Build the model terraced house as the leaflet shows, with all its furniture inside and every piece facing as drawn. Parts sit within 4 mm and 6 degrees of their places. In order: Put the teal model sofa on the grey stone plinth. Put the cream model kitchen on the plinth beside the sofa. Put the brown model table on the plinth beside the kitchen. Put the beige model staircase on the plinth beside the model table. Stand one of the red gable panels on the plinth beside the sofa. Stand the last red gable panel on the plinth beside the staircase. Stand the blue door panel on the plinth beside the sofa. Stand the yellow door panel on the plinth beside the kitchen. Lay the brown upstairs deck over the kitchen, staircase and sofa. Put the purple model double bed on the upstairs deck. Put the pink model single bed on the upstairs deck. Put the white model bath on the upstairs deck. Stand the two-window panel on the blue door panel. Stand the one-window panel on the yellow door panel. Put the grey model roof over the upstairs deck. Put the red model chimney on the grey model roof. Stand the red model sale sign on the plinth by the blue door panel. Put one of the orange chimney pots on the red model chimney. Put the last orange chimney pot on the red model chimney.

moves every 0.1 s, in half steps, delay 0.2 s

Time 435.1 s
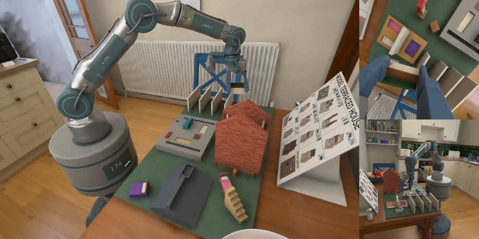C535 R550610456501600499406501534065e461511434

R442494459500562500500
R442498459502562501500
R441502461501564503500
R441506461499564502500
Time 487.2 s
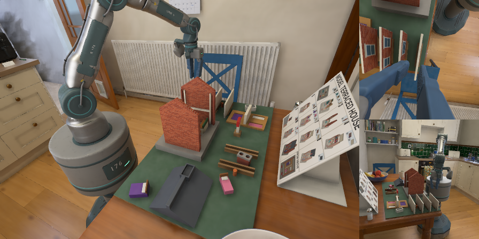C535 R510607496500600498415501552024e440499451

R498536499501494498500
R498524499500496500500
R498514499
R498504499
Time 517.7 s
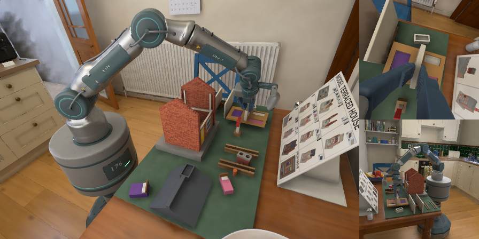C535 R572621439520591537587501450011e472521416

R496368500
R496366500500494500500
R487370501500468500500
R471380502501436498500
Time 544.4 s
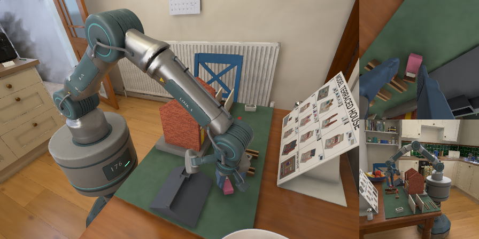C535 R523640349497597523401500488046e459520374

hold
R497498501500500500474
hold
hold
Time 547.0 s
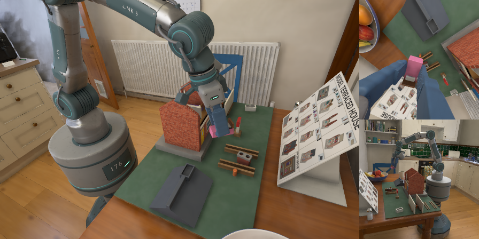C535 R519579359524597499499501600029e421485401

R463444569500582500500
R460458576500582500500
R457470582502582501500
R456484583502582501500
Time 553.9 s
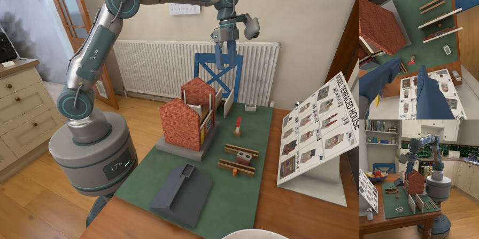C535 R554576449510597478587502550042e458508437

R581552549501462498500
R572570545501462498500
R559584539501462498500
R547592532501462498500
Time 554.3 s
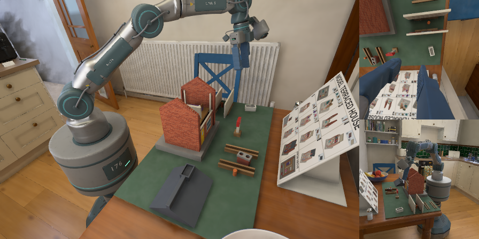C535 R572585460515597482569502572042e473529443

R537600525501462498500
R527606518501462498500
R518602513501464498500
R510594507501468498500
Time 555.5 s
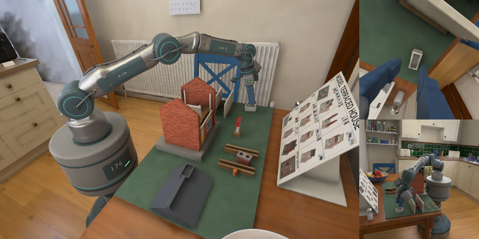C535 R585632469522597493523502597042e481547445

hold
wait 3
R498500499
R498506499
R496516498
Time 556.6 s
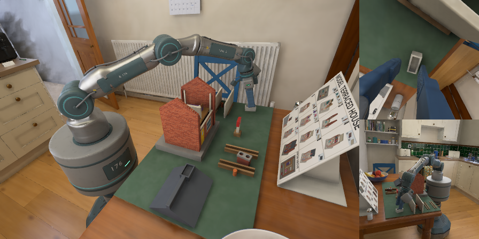C535 R585637469522597493523501597042e482550445

R495510498
R496502498
hold
R498496499500500500475
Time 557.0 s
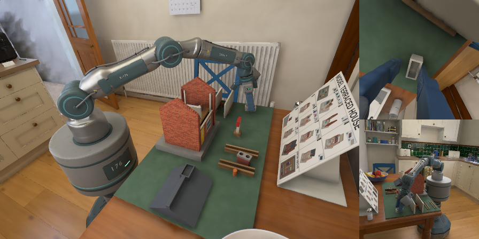C535 R584641468522597493523501597042e482551445

hold
hold
hold
hold
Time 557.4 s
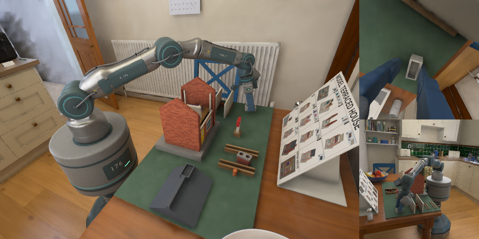C535 R585641468522597493523501597027e483551445

hold
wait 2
R496486500
R496472500
R495446498500506500500
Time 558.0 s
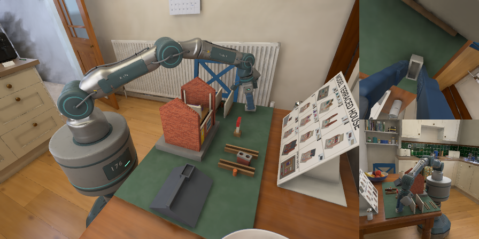C535 R585641468522597493523501597025e482551445

R495424498500514500500
R494404495500524500500
R488400492500532500500
R483396488500536500500
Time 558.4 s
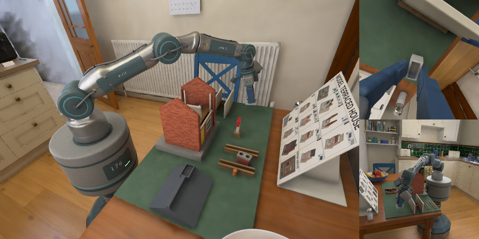C535 R584626468522597491533501594025e481545445

R479398484500538500500
R472400479500538500500
R468404475500538500500
R457408468499538502500
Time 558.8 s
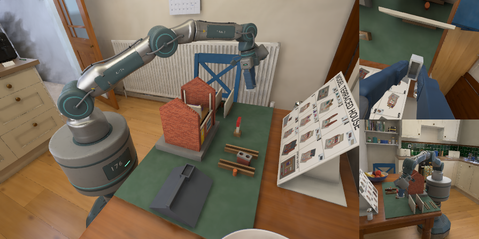C535 R581605465519597486557501582025e478538445

R450416460499538502500
R442426454497538501500
R434438447499538502500
R428452442500536500500
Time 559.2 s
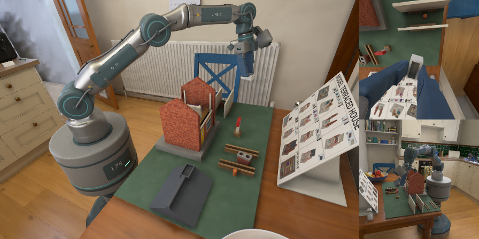C535 R571588457514597481578501563025e471525441

R423464437500536500500
R417478435499538502500
R417488435499538502500
R418496433499538502500
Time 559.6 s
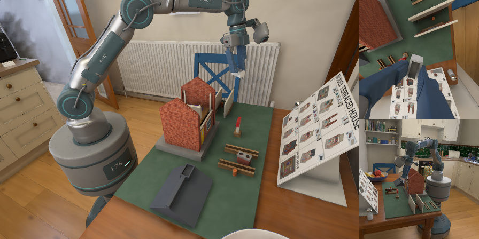C535 R556580444509597478592500539025e458508434

R419496436499538502500
R417498435499538502500
R417498435499538502500
R417496435499538502500
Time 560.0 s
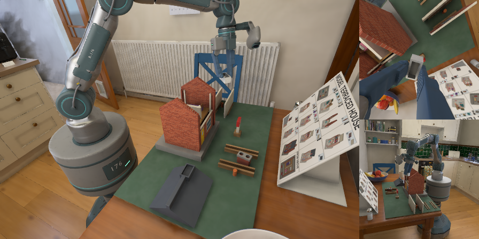C535 R539580430502597476599500512025e446497427

R419496436499538502500
R417498435499538502500
R417500435500538500500
R419506436500538500500
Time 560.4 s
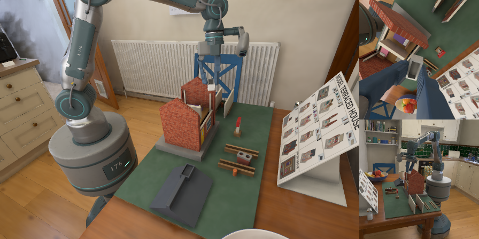C535 R523580416496597476599501484025e435490421

R424520440499536502500
R442550452499528502500
R463576470499520502500
R482586486499510502500
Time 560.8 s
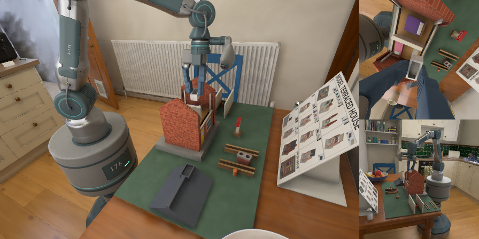C535 R508586403490597479592501460025e427486417

R493580497500504500500
R497566501
R497552501
R498534499
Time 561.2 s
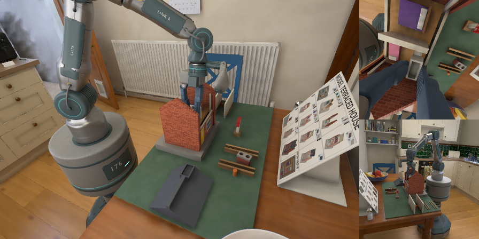C535 R506603402488597479589501455025e433489416

R498522499
R498512499
R497506501
hold
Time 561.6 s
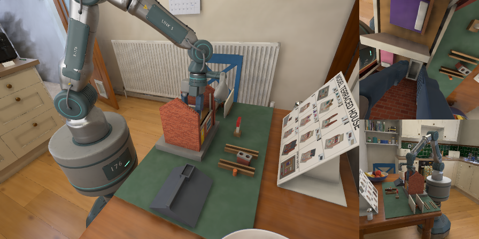C535 R506609401488597479589501455025e436490416

hold
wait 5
R497500497499500497500
R495502496
R496502498
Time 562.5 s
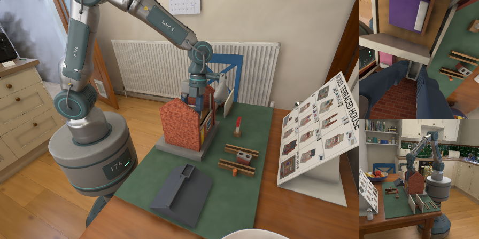C535 R506610401489597479589501455025e437490416

R498502499
R498504499
R498506499
R498506499
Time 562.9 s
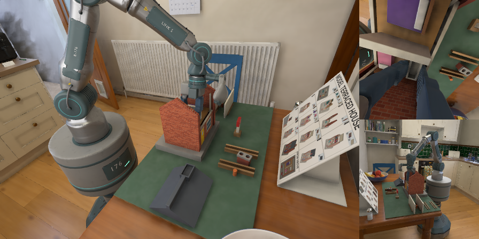C535 R506611401489597479589500455025e437490416

R498504499
R496502498
hold
hold
hold
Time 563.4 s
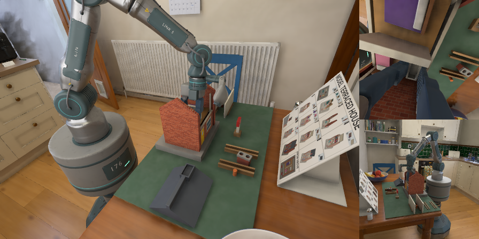C535 R506612401489597478589500455025e438491416

hold
R497500501500500500515
R497500501500500500509
hold
R496500498
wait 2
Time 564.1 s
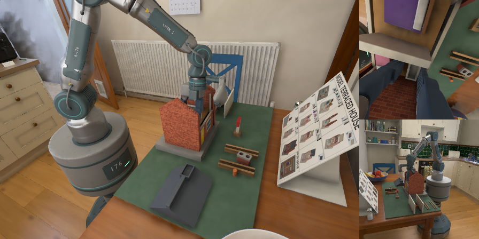C535 R506613401489597478589500455040e438491416

hold
hold
hold
hold
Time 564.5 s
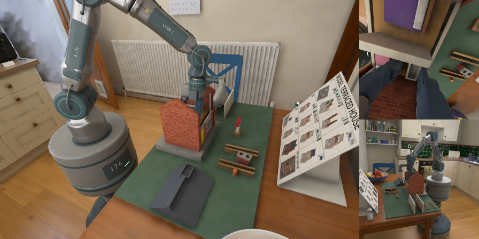C535 R506613401489597478589500455034e438491416

R498492499
R498482499
R498462499
R498440499
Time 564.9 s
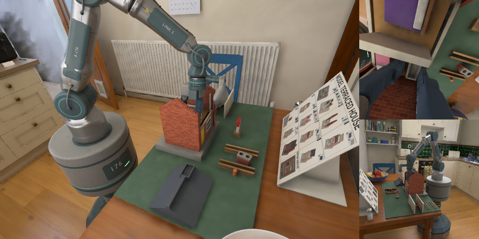C535 R506611401489597478589500455034e437491416

R500418504501500498500
R503402512503500497500
R510396526505500498500
R517400540505500498500
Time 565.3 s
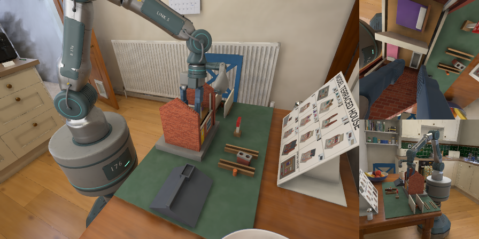C535 R506595402490597480589499455034e429487416

R526414560505500498490
R533430574507500499500
R538448587507500499500
R542464593507500499500
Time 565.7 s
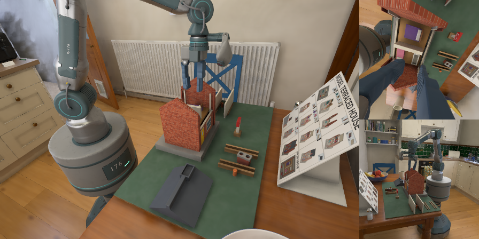C535 R512577414492598484589500455026e426486419

R544478598506500496500
R545490601506500496500
R545500601508500497500
R546510599508500497500
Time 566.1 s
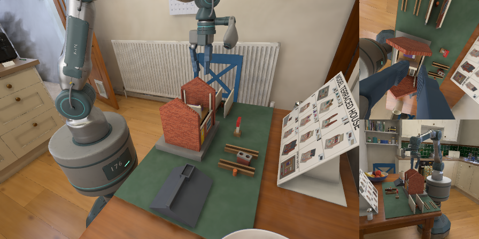C535 R521572434494599487589500455024e434489425

R543524596508500497500
R540540592508500497500
R538558582508500497500
R532574571506500496500
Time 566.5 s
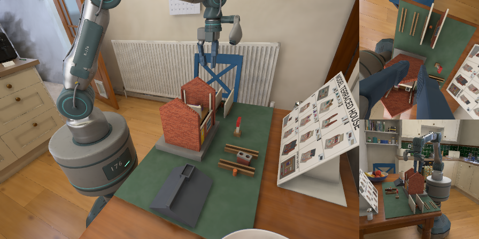C535 R531577455495600492589501455024e444496433

R525588557507500494500
R519596546509500495500
R512598532508500497500
R509594519506500496500
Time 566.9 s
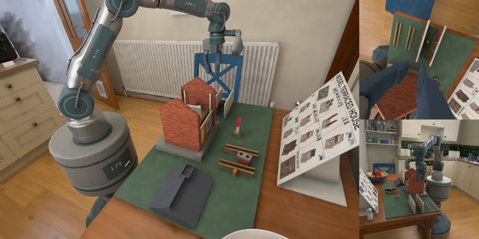C535 R537594468497600496590501455024e452504439

R504582511504500495500
R500566504503500497500
R499550502503500497500
R498538499
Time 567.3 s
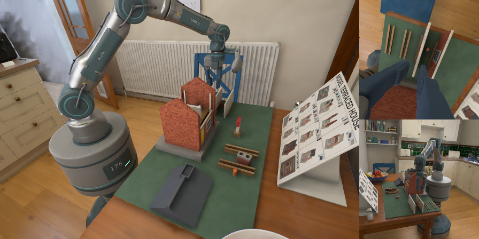C535 R538612471499600499590501456024e457509441

R498524499
R498514499
R498506499
hold
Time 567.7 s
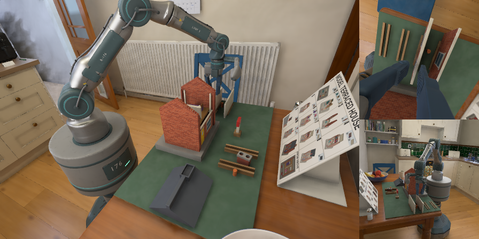C535 R538619471499600500590501456024e459511442

hold
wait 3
R497502501
R496510500
R496522500
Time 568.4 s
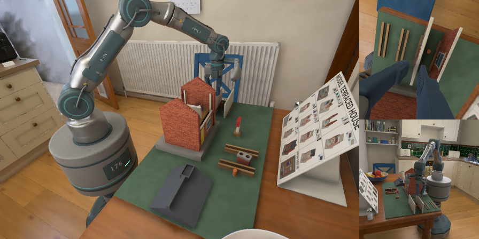C535 R538619471499600500590501456024e459511442

R497532501
R497538501
R496536500
R496526500
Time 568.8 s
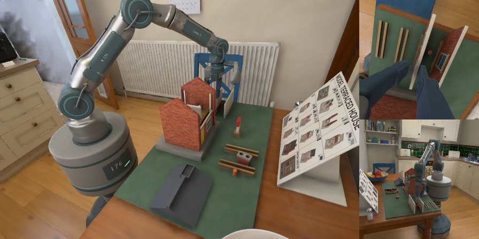C535 R538625471499600500590501456024e461514443

R496514500
R496506500
hold
hold
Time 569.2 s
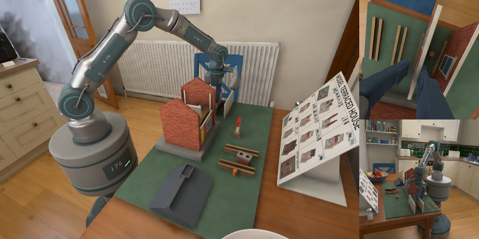C535 R538631472499600500590501456024e463515443

R498496499500500500476
hold
hold
hold
hold
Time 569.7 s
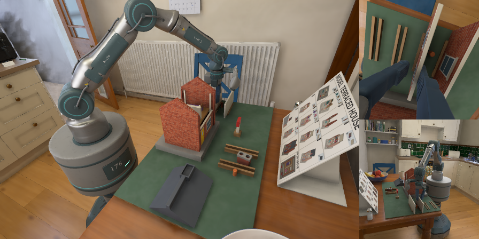C535 R538631472499600500590501456024e463515443

hold
hold
hold
hold
hold
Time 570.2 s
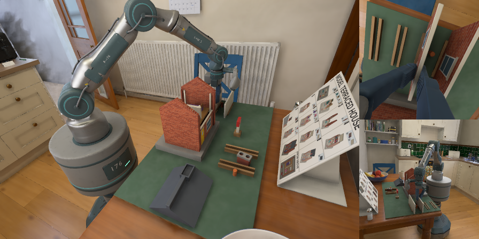C535 R538631471499600500590501456007e463515443

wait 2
R498486499
R497470501
R497442501
R498420499
R496400498
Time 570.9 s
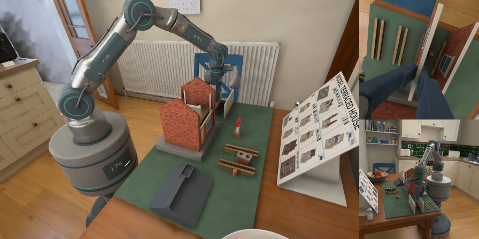C535 R538625472499600500590501456007e461513443

R496390498
R496384498
R495384498
R488386492
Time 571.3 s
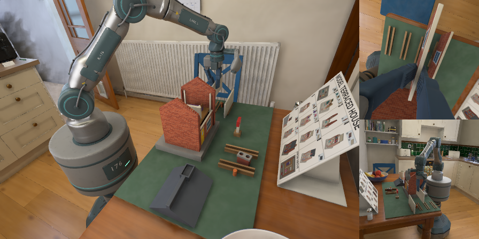C535 R538603471500600500590500456007e454505440

R481388485
R472392474
R463398466
R450408456
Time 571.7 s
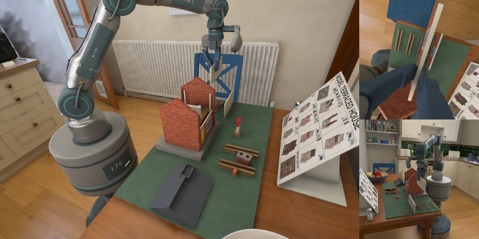C535 R534580468500600500590500455007e446499437

R438420446
R428438435
R424454429
R420472425
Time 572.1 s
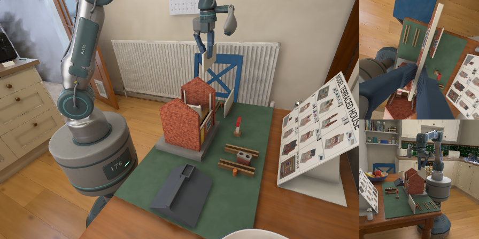C535 R523563457500600501589500455007e432489429

R416484423
R414492422
R414496422
R417502421
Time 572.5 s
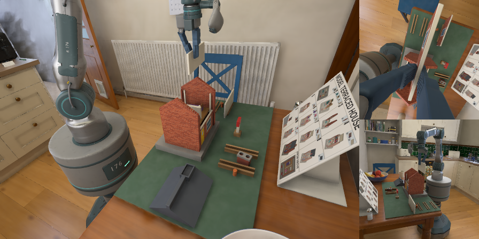C535 R506559441500600501589501455007e414482421

R419506422
R424518429
R433532439
R453546457
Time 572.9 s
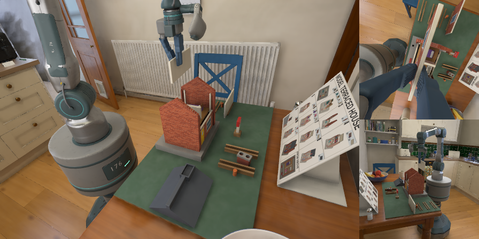C535 R490561425500600501589501455007e397479417

R472550474
R486544487
R494532495
R496520500
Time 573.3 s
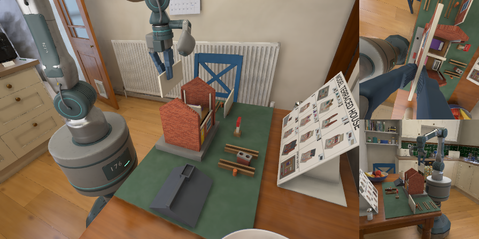C535 R483571418499600500590501455007e393479416

R497510501
hold
hold
hold
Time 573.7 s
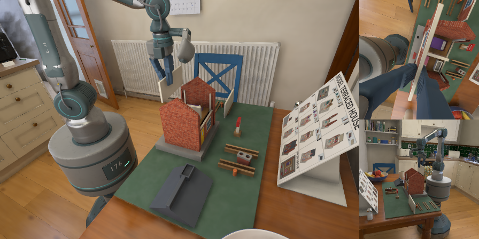C535 R483575418499600500590501455007e394479416

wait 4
R498502499
R498504499501500498500
R498506499
R496506500
R496506500
